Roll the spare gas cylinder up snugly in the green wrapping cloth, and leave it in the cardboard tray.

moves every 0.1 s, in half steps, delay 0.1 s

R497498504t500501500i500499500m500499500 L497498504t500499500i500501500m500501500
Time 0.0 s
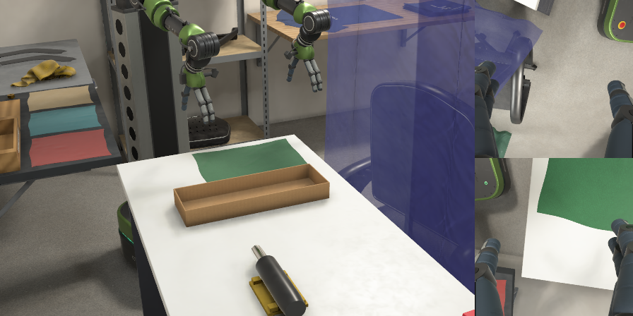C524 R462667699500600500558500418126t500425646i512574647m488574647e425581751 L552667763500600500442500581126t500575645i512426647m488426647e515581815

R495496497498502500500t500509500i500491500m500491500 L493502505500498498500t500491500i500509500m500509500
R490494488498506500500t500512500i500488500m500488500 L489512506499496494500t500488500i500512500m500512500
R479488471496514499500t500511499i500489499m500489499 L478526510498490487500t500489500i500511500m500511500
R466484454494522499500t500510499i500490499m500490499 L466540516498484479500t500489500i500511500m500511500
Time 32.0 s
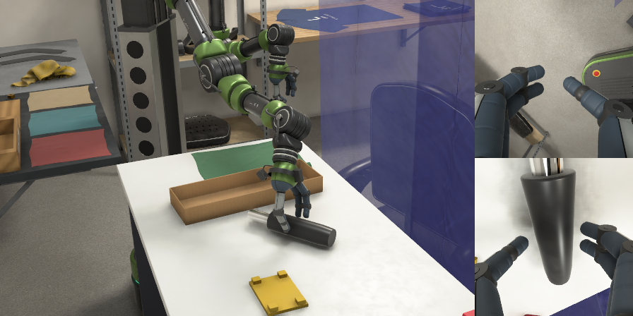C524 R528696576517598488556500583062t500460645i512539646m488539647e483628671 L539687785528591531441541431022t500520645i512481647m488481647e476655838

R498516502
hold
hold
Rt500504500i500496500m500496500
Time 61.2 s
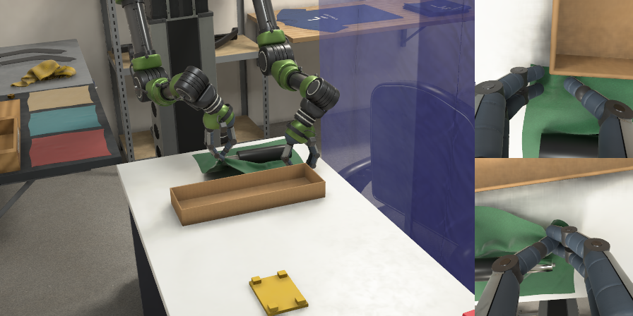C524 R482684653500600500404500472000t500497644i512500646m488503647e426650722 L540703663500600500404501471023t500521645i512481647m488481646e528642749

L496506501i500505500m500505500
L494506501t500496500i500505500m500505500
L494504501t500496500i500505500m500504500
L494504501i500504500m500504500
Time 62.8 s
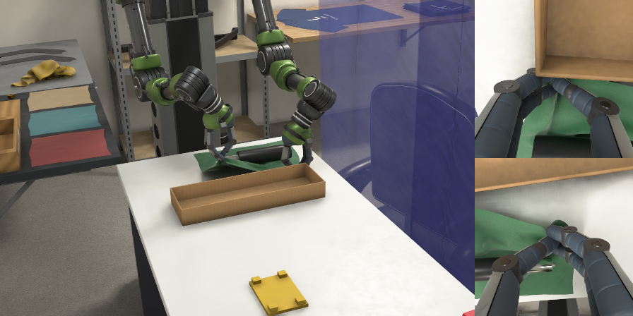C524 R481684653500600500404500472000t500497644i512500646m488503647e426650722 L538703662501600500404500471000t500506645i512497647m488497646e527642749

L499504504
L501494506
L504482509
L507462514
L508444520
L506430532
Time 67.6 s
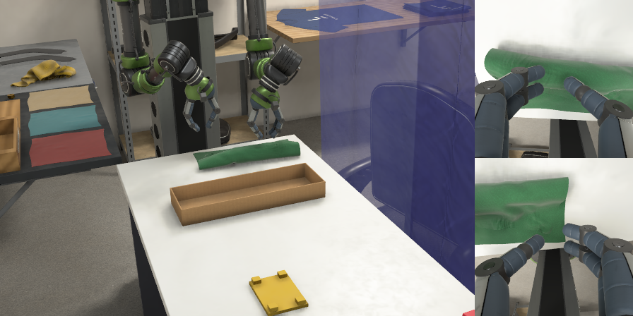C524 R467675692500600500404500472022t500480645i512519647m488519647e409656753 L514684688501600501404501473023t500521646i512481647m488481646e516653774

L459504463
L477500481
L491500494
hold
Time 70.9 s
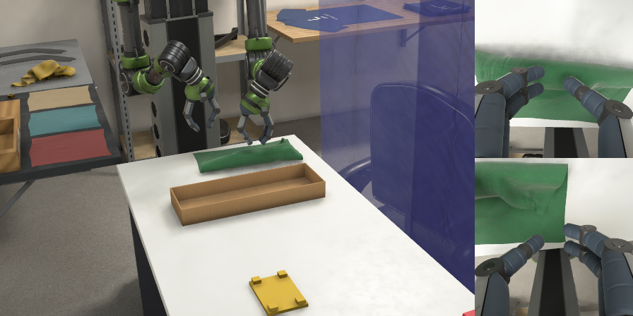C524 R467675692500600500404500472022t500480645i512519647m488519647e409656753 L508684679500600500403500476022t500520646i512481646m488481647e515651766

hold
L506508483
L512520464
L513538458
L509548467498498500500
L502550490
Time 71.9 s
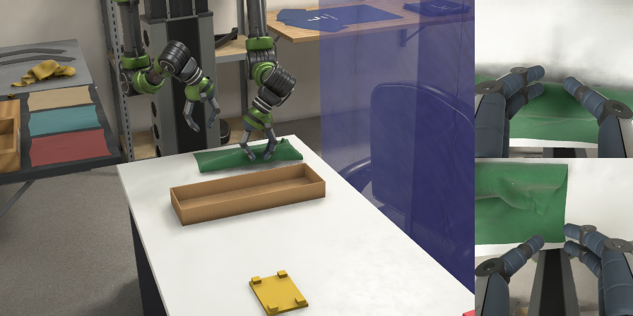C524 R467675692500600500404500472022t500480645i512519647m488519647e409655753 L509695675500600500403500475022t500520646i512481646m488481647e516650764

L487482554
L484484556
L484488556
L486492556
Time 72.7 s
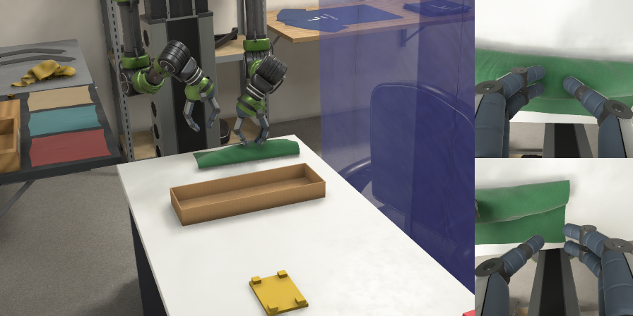C524 R467675692500600500404500472022t500480645i512519647m488519647e409655753 L504691693500600499403500475022t500520646i512481646m488482646e513654781

L486504556
L487504553
L489502545
L492494529
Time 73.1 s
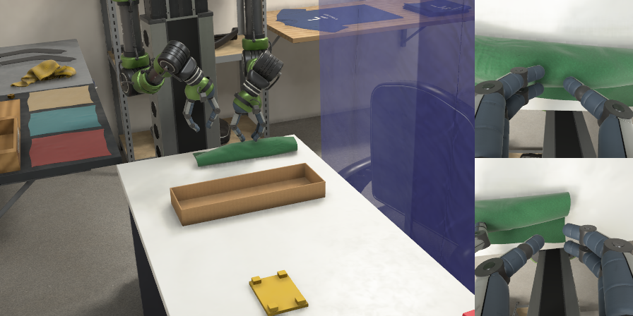C524 R467675692500600500404500472022t500480645i512519647m488519647e409655753 L502691702500600499403500475022t500520645i512481646m488481646e512655791

L495482513
L501470494
L506466481
L508470471
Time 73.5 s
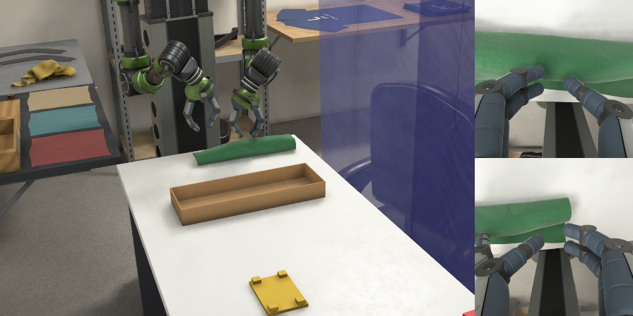C524 R467675692500600500404500472022t500480645i512519647m488519647e409656753 L501688706500600499403500475023t500520646i512481646m488481646e512656793

L508478471
L504486478
L502494490
hold
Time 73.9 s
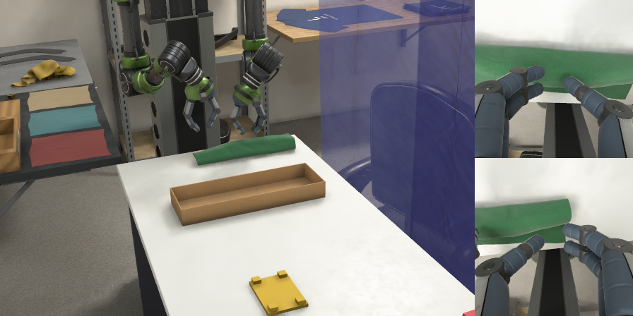C524 R467675691500600500404500472022t500480645i512519647m488519647e409656753 L502684701500600500403500475023t500520646i512481646m488481646e512655787

hold
R497502504496494499500 L506510481
R495506505494488501500 L510524459
R492510511487476503500 L512542453
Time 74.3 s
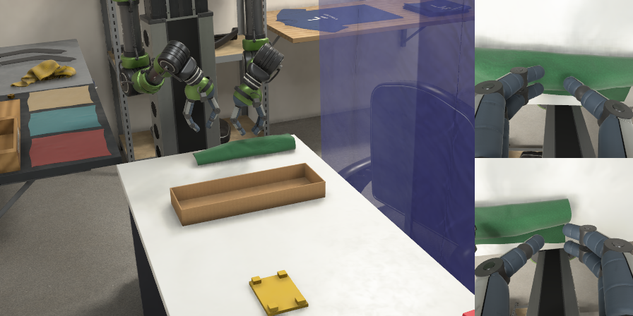C524 R466675692500600499405500470022t500480645i512519647m488519647e409655753 L503685699500600500403500475023t500520646i512481646m488481646e512655786

R489514514483466505500 L509554467500500500500
R486518518476456505500 L501550494
R486518518472448507500 L494534519
R488516518470444506500 L490510539500500500500
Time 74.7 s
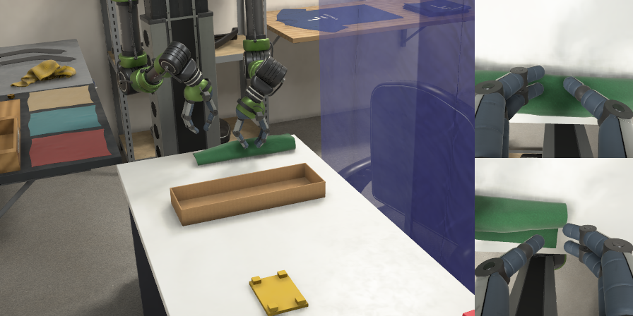C524 R465678693499599488413493451022t500480645i512519647m488519647e407655757 L504694693500600500403500475023t500520646i512481646m488481646e513654782

R489512516470442506500 L488492551
R491510514470442506500 L486484556
R494508511470442506500 L484482558
R498504512473442505500 L484486560
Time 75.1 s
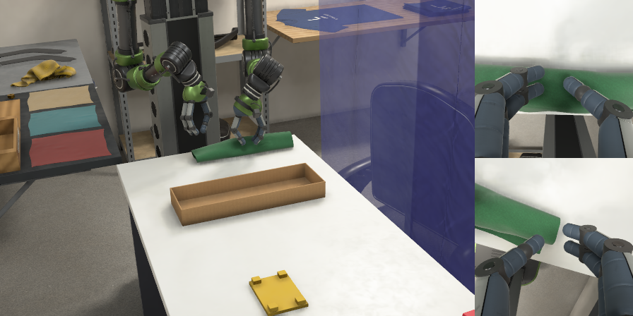C524 R463680695502595470435479427022t500480645i512519647m488519647e402654763 L502693702500600500403500475023t500520646i512481646m488481646e512655789

R500500510473442505500 L484490558
R502498511473442505500 L487494553
R502498509472442507500 L489498543
R504494509472440507500 L491500533m500499501
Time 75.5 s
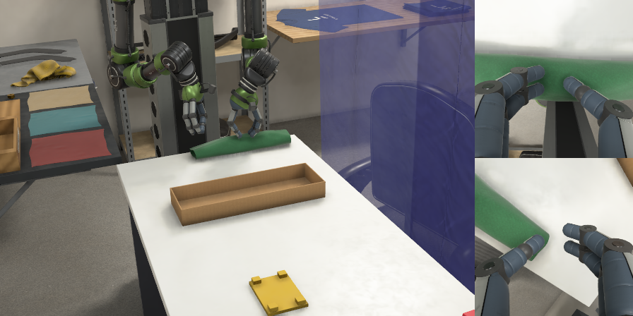C524 R463680697513589457464463414022t500480645i512519647m488519647e397653766 L500691711500600500403500475022t500520646i512481646m488482646e511656798

R507492507473440505500 L493502525
R508492510473440505500
R510492510472442507500 L498500508
R512490511474442507500 L500486502
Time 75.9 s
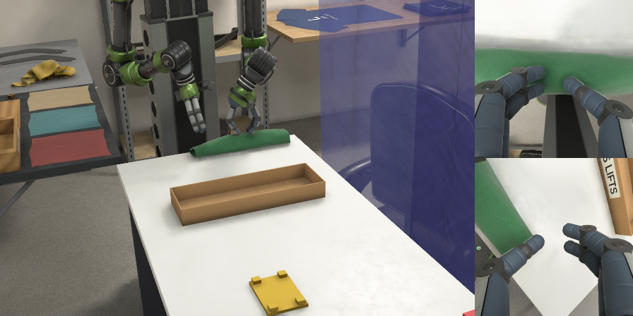C524 R465679698527582449497448415022t500480645i512519647m488519647e393652769 L498691715500600500403500475022t500520646i512481646m488482646e511655803

R514490511474442507500 L500470502t500505500i500496500m500494501
R514490511476440509500 L504468503492508498500t500513500i500487500m500486500
R514490513476440509500 L507476507485518495500t500520500i500480500m500479500
R513490515475440511500 L513482515473536490500t500521500i500479501m500479500
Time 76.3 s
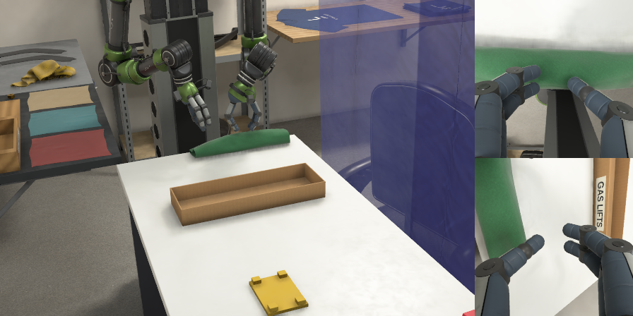C524 R467677699542576450529436428022t500480645i512519647m488519647e389651771 L499687715500600498403500477039t500529646i512473646m488473647e511655802

R515490515475440511500 L516480520460550486500i500485500
R515492517475440511500 L521468519447566479500
R515492517475440511500t500496500i500504500m500504500 L519458516438576473500
R515494517477440514500t500488500i500513500m500512500 L516448509435582466500
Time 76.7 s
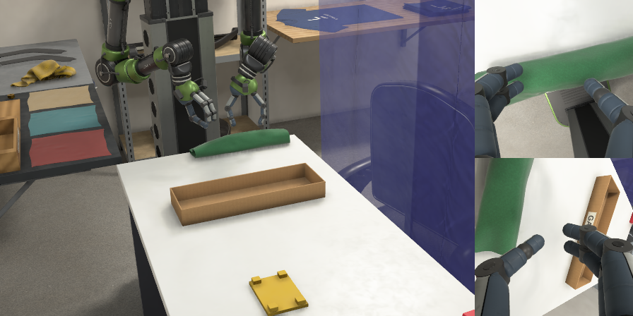C524 R470676702554572456555430454022t500480645i512519647m488519647e387650770 L502682717505596472401508508073t500546646i512456647m488456647e510654812

R515496517477440514500t500480500i500520500m500520500 L512444502436584462500
R515498515478440516500t500478500i500522500m500522500 L509442496437586459500
R513498515478440516500t500485500 L508444491440586455500
R513500515478440518500 L504446491443584450500
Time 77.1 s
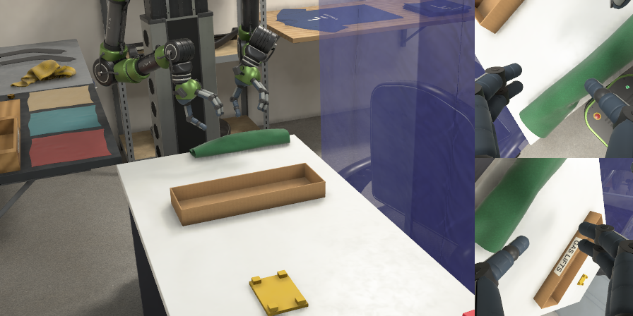C524 R473675705562571468572432487064t500458646i512540647m488540647e385650769 L504672717501577436420539546074t500546646i512455647m488455647e508651824

R513502517478440518500 L500452488446584446500
R513504517480440520500 L498460489450584443500
R513506515480440520500 L498470489455586440500
R511508515480440520500 L497482493460586437500
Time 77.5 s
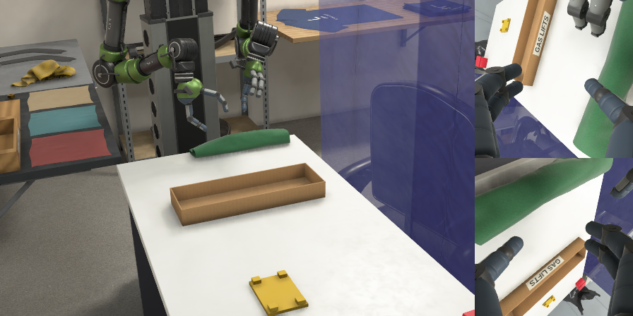C524 R475676708563575482577441523074t500454646i512545647m488545647e385650767 L504664714484555418467575557074t500546646i512455647m488455647e506649830

R512508513480440520500 L497494495465588434500
R512508513479440522500 L498506498471588431500
R514510511481440525500 L500516502476590430500
R514512511481440525500 L503528505480592429500
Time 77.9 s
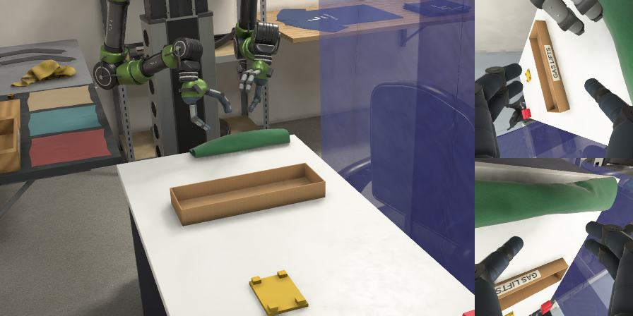C524 R477677711557582494569456557074t500454646i512545647m488545647e386651764 L504663713461549422527587541074t500546646i512455647m488455647e505649830

R514512509481440525500 L506536509486592428500
R514512509481440525500 L512542513490594427500
R517512508483440525500 L515544517494594427500
R519512506483440525500 L520546520496596430500
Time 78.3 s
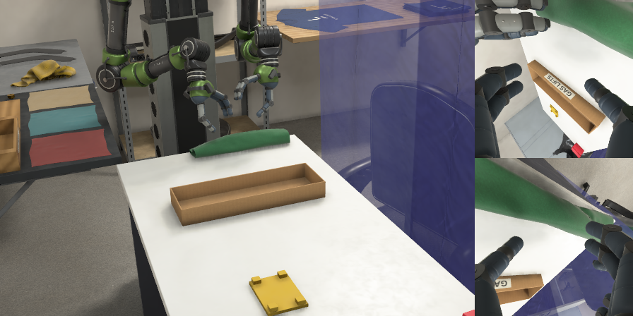C524 R480680712544590503549473583074t500454646i512545647m488545647e389652761 L505669715447564444575566504074t500546646i512455647m488455647e506650826

R521512506483440525500 L524548521500598431500
R524512505482440527500 L527546520502600431500
R527512506483440525500 L529542518501602433500
R530512504483440525500 L528536514501602435500
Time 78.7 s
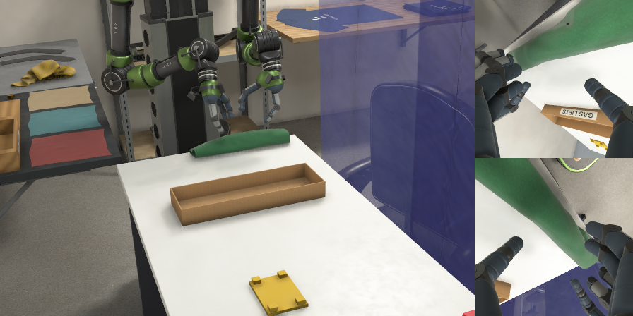C524 R483682713528596507518488598074t500454646i512545647m488545647e394654757 L509678719454585475583532454074t500546646i512455647m488455647e507652823

R532510504483442523500 L529530510501602437500
R530508504485450522500 L524522505499594443500
R527506506486458518500 L520516502498584451500
R520504504491470513500 L515510499497562463500
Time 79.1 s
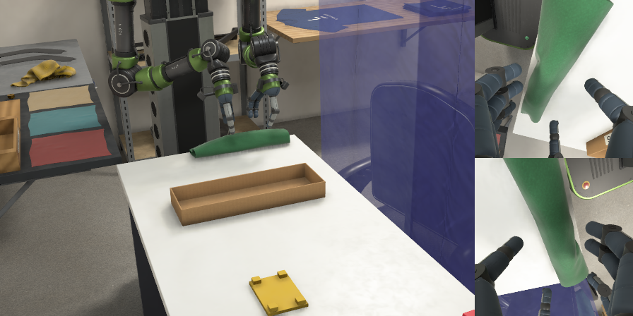C524 R488684714512599504486498599074t500454646i512545647m488545647e400655753 L514683721479598496549507413074t500546646i512455647m488455647e509652821

R514502503494480507500 L508506500499544475500
L502502498498524487500
hold
hold
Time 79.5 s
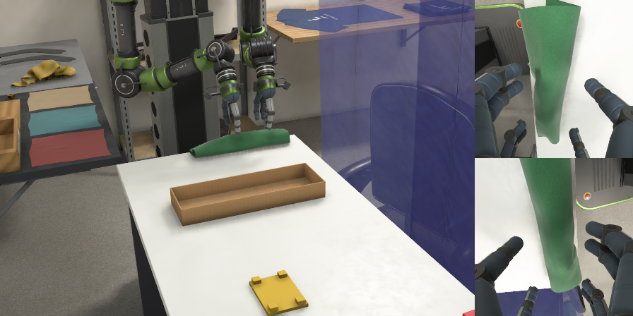C524 R491685714507600502474500597074t500454646i512545647m488545647e403655752 L516685721493600498526500403074t500546646i512455647m488455647e510652821

hold
R495510515 L494512517500498500500
R490524529500498500500 L492524531
R489538534 L488538538500498500500
R489540533 L489540534
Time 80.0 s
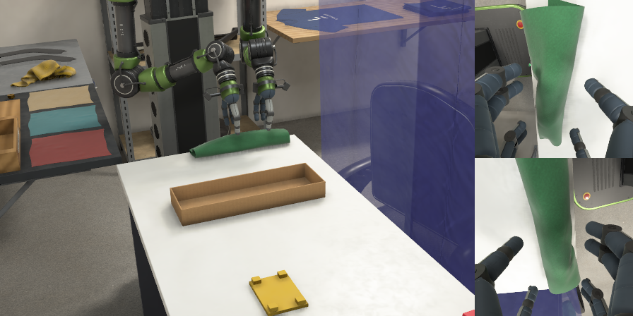C524 R490686716507600502474500597074t500454646i512545647m488545647e402655752 L515687723493600498526500403074t500546646i512455647m488455647e510651824

R490532531 L490534531500498500500
R492520529 L492520531
R491506535 L491506535
R488496540 L488496540
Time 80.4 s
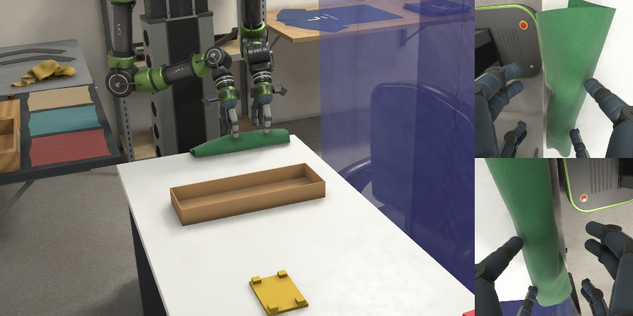C524 R489692721507600502473500596074t500454646i512545647m488545647e397655753 L514693728493600498527500404075t500547646i512455647m488455647e511649832

R487494544 L487494542t500499500
R488494540 L488492540
R492494529 L492494529
R494494517 L494494519
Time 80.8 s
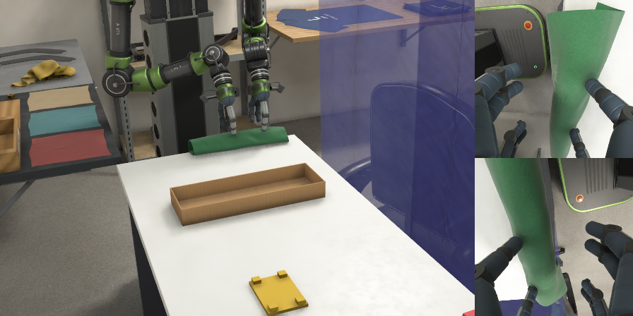C524 R487692728507600501473501596074t500454646i512545647m488545647e394654751 L512692735493600498527500404075t500546646i512455647m488455647e512645839

R496488507 L496488507
R500480500 L500480500
R506474481 L506474479
R510472459 L510472459
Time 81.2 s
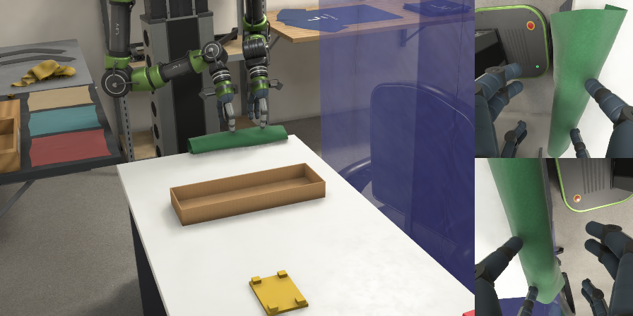C524 R486690730507600502473500596074t500454646i512545647m488545647e394654751 L511690738493600498527500404075t500546646i512455647m488455647e513644841

R513476447 L513476447
R513482447 L515482448
R510490463 L509490465
L506496483
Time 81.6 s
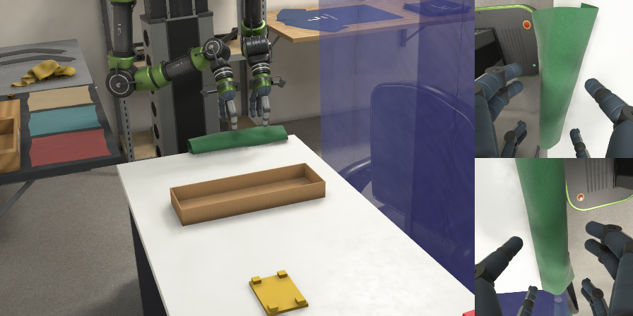C524 R488686723507600502473500596074t500454646i512545647m488545647e398655752 L513686730493600498527500404075t500546646i512455647m488455647e511648832

hold
hold
hold
R498508502 L498506502
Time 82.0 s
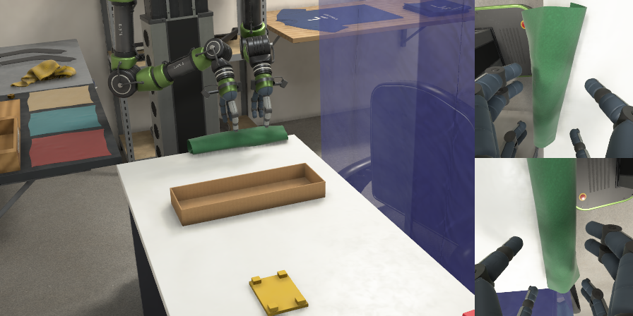C524 R489685720507600502473500596074t500454646i512545647m488545647e400655752 L514685728493600498527500404075t500546646i512455647m488455647e510650829

R499518504 L497516504
R497532505 L495530505498502500500
R496540507 L497538505
R496546507 L497544505
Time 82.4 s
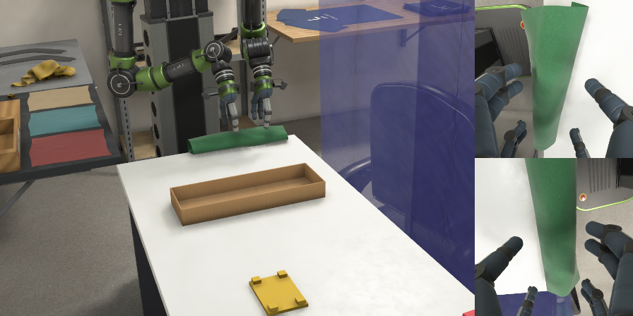C524 R489688721507600502473500596074t500454646i512545647m488545647e399655752 L514688728493600498527500404075t500546646i512455647m488455647e511649830

R499546506 L497546504
R499548504 L498548502
R500546502 L500548502
R498540502 L500540502
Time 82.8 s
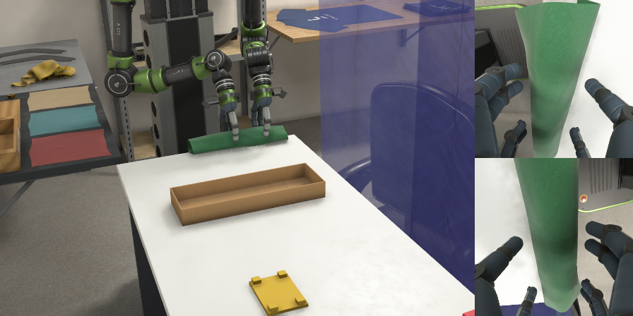C524 R489696722507600502473500596074t500454646i512545647m488545647e396654753 L514696728493600498526500403075t500546646i512455647m488455647e511648832

R500530502 L500530502
R500518502 L500516502
L500508502
hold
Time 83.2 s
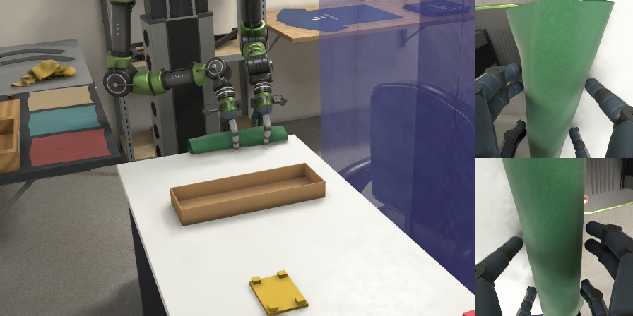C524 R489702722507600502473500596074t500454646i512545647m488545647e396654753 L514702729493600498526500403075t500546646i512455647m488455647e511648833

Rt500504500i500496500m500496500 Lt500496500i500504500m500504500
Rt500512500i500488500m500489500 Lt500488500i500512500m500511500
Rt500512500m500489500 Lt500488500i500512500m500511500
Rt500512500i500488500m500488500 Lt500488500i500512500m500512500
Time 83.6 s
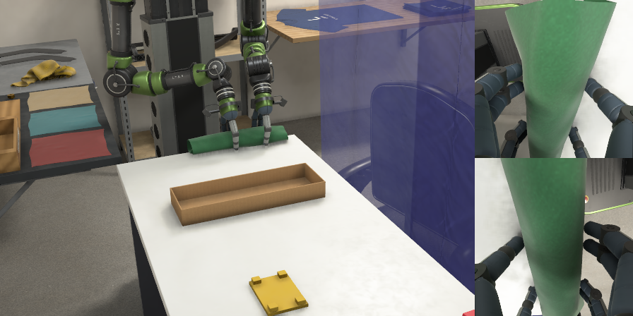C524 R489702722507600502473500596066t500458646i512541647m488541647e396654753 L514702729493600498526500403066t500542646i512459647m488459647e511648833

Rt500501500i500499500m500499500 Lt500499500i500501500m500501500
Rt500505499i500496499m500496499 Lt500495499i500505499m500505499
Rt500510498i500492498m500492498 Lt500490498i500508499m500508498
Rt500513497i500490498m500490498 Lt500487497i500510498m500510498
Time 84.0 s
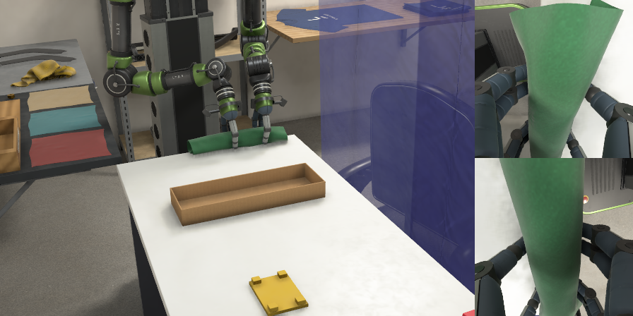C524 R489702722507600502473500596049t500467646i512532647m488533647e396654753 L514702729493600498526499403049t500533646i512468647m488467647e511648833

Lm500510498
Ri500491498m500491498
hold
hold
hold
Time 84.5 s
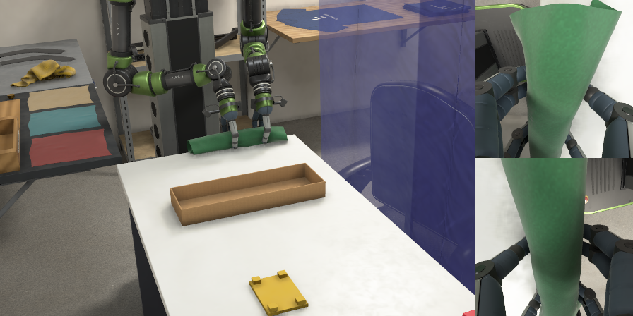C524 R489703722507600502473500596043t500470645i512530646m488531646e395654753 L514702729493600498526500403045t500530645i512469646m488468647e511648833

hold
R500494500
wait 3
R498492500 L498494500
R498488500 L498490500
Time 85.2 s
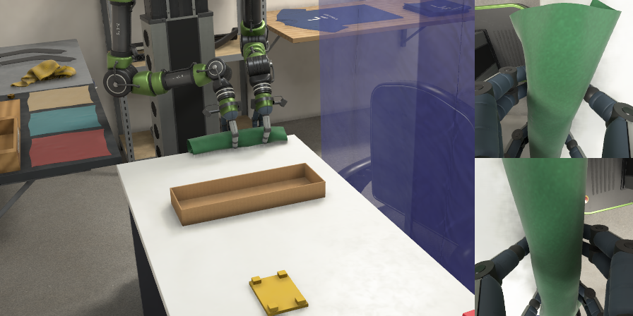C524 R489702722507600502473500596043t500470645i512530646m488531646e396654753 L514702729493600498526500404045t500530645i512469646m488469646e511648833

R499480496 L499482496
R500472492 L498472491
R498460481 L498460481
R498448469 L498450469
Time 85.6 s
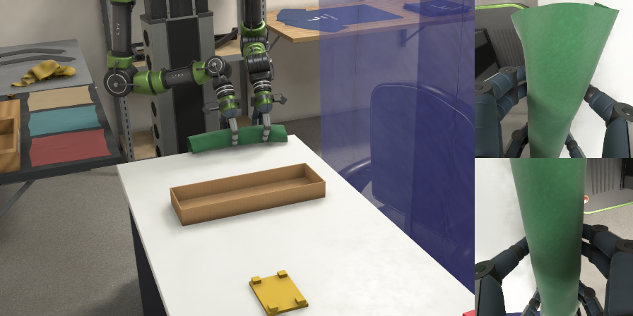C524 R489699721507600502473500596043t500470645i512530646m488531646e396654753 L514699727493600498526499404045t500530645i512469646m488469646e511648832

R496444450 L496444450
R496446432 L496446432
R496454411t500510498 L496454411
R497460395 L495462397500498498500
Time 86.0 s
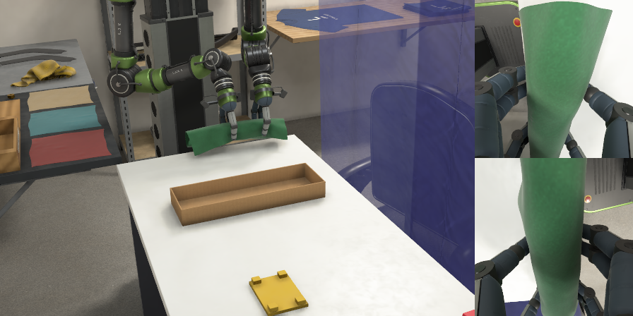C524 R488690711507600502473500596043t500470645i512530646m488531646e399655754 L513691718493600498526499403045t500530645i512469646m488469646e511652823

R496470381498498500500 L495472385
R495480373 L495480376500496500500
R494486368498496500500t500510498 L493486372
R494490368 L493488372500496500500
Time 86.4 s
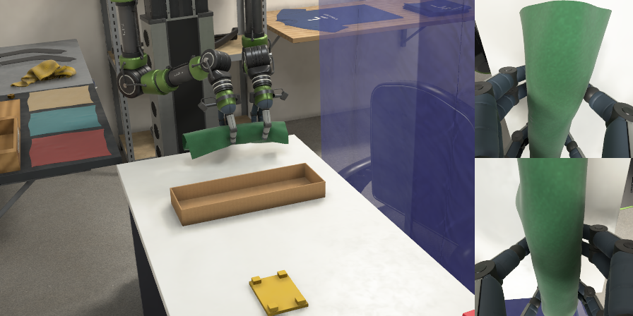C524 R488686690507600502472500596042t500471645i512529646m488531646e408656752 L513687698493600498528500404044t500530645i512469646m488469646e512655801

R494492370498496500500i500491499 L493490372i500509499
R493492374 L493492376498496500500
R495492387498498500500m500490499 L494494389
R495494403498498500500 L495494407i500509498
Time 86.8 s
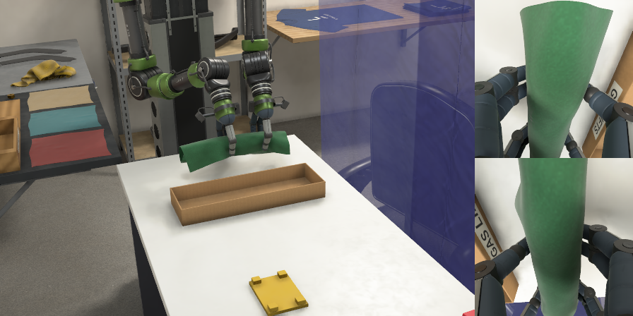C524 R487686667507600502470500595041t500471645i512529647m488530646e418655743 L512686675494600498530500404044t500530645i512470647m488469646e511654779

R496494430m500490498 L498494432498498500500
R497494453t500511498i500491498 L497494454
R499494477 L499494477
R500494492
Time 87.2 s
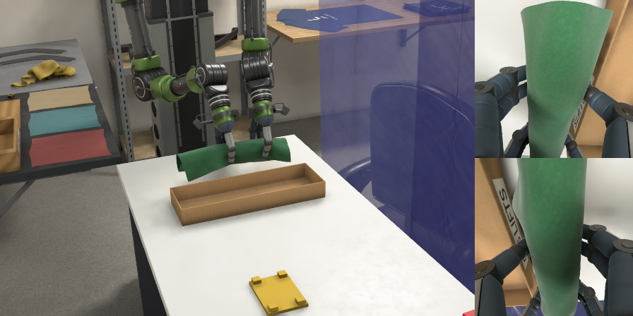C524 R486686655507600502469500595041t500471645i512529647m488530647e424654735 L511686663494600498531500405044t500530645i512470647m488469646e511651766

Rt500511497i500491498m500490498
hold
hold
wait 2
R499498504
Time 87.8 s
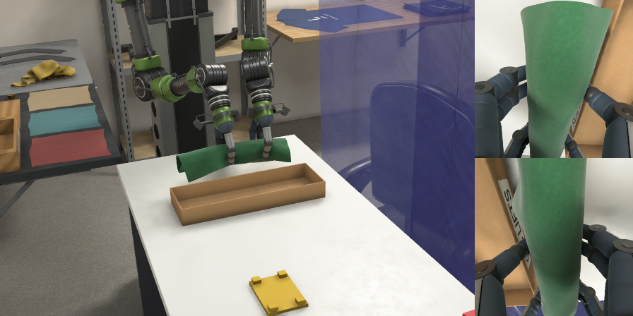C524 R487685654507600502469500595041t500471645i512529647m488530647e424653734 L511686662494600497531499405044t500530645i512470647m488469646e511650765

hold
hold
hold
hold
hold
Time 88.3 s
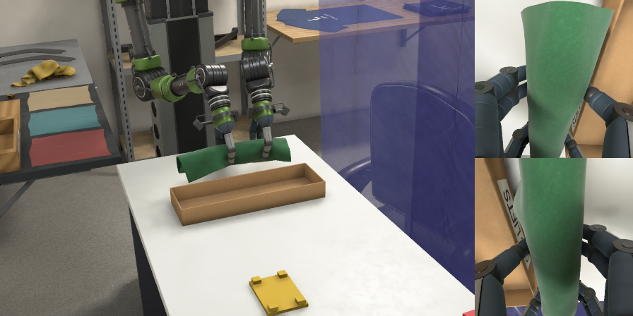C524 R486686654507600502470500595041t500471645i512529647m488530647e424653734 L511686662494600497531499405044t500530645i512470647m488469646e511650765

R504496491 L504496491
R509496477 L507496475
R515498454 L516498452
R521500437 L521500435
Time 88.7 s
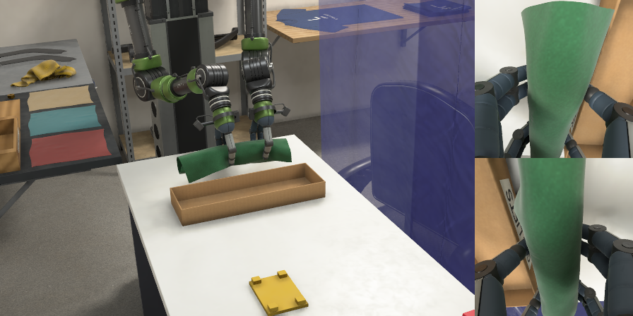C524 R487686653507600502470500595041t500472645i512529647m488530647e425653733 L512686661494600497531499405044t500530645i512470647m488469646e511650763

R526500424 L523500425
R526502422 L524502423
R523504427 L523506427
R521510435 L521510435
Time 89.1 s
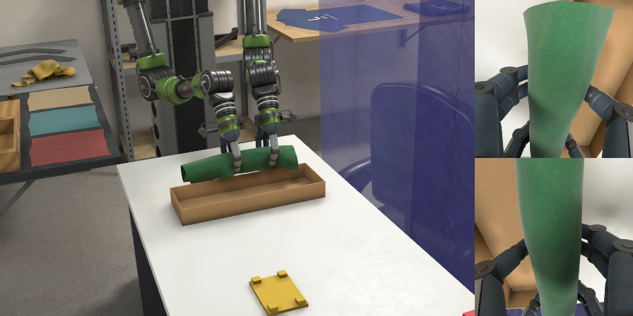C524 R491687640507600502470500595041t500472645i512529647m488530647e431650724 L516687648494600498531500405044t500530645i512470647m488469646e512645752

R517516444 L517516444
R516520452 L516520452
R512524462 L512524460
R511526467 L511528467
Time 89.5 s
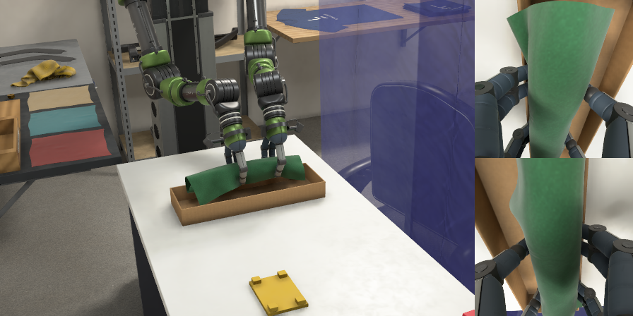C524 R495690629507600502470500595041t500472645i512529647m488530647e436645715 L519690637494600498531500405044t500530645i512470646m488469646e514638742

R509530477 L509530477
R507530485 L505530485
R504530493 L504528493
R501526496 L501526496
